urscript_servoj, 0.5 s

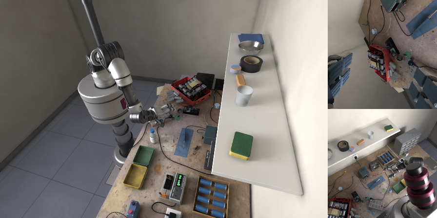R joints 37 57 101 -117 -62 -37, 492 -90 373, 32 75 -58, -64 -28 -71, 108. Torso joints 328. Camera 780 -834 1179, -27 67 -69, 95 31 -8
servoj([0.6400, 1.0006, 1.7579, -2.0364, -1.0873, -0.6471])
rq_move(25)
set_torso([0.328])

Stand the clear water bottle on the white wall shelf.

servoj([0.7871, 1.3254, 1.5368, -2.2743, -1.1643, -0.0765])
rq_move(16)
